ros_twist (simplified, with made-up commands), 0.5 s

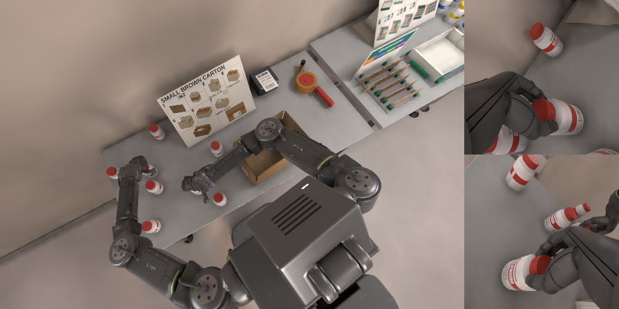R 428 172 91, 7 -12 -99, 51 86 -7, 31, tips 15 18 104, 18 59 105, 3 64 106, -10 59 102, -24 58 92. L 644 315 90, -3 14 -99, -97 25 7, 33, tips 14 -16 104, 18 -61 105, 2 -63 105, -11 -56 102, -23 -56 92. Base. Camera 147 64 1061, 31 -12 -95, -55 -83 -8

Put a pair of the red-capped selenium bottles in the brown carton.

right_twist: {linear: {x: 0.000, y: 0.000, z: 0.059}, angular: {x: 0.00, y: 0.00, z: 0.00}}
right_gripper: {position: 0.016}
right_thumb: {thumb_x: -0.002, thumb_y: -0.003, thumb_z: 0.000}
right_index: {index_x: 0.000, index_y: 0.000, index_z: 0.000}
right_middle: {middle_x: 0.000, middle_y: 0.000, middle_z: 0.000}
right_ring: {ring_x: 0.000, ring_y: 0.000, ring_z: 0.000}
right_little: {little_x: 0.000, little_y: 0.000, little_z: 0.000}
left_twist: {linear: {x: -0.001, y: 0.001, z: 0.058}, angular: {x: 0.00, y: 0.00, z: 0.00}}
left_gripper: {position: 0.019}
left_thumb: {thumb_x: -0.008, thumb_y: 0.032, thumb_z: 0.015}
left_index: {index_x: 0.001, index_y: -0.017, index_z: 0.007}
left_middle: {middle_x: 0.000, middle_y: -0.010, middle_z: 0.004}
left_ring: {ring_x: 0.000, ring_y: -0.005, ring_z: 0.003}
left_little: {little_x: 0.000, little_y: 0.000, little_z: 0.000}
cmd_vel: {linear: {x: 0.000, y: 0.000}, angular: {z: 0.000}}
